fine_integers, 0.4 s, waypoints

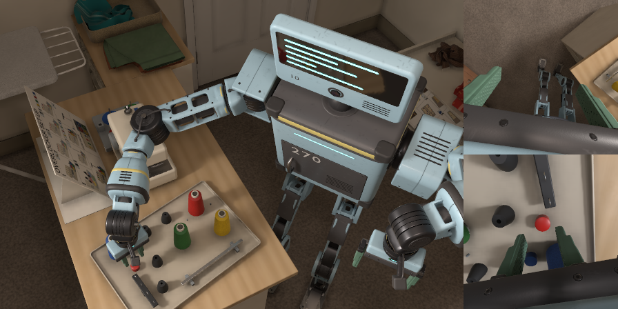R 539 -397 74, 0 0 -100, 93 -37 0, 43. L 389 255 406, 1 -1 -100, 7 -100 1, 110. Base. Camera 961 176 1430, -54 -30 -79, -50 87 1
53877,-39683,7376,-26013,-17589,-49,4290,38866,25453,40613,31284,1078,88,11000,0,0,0

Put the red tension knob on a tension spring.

54259,-39838,1982,-25965,-17751,-88,4290,38824,25438,40626,31280,1079,87,11000,-1,0,0
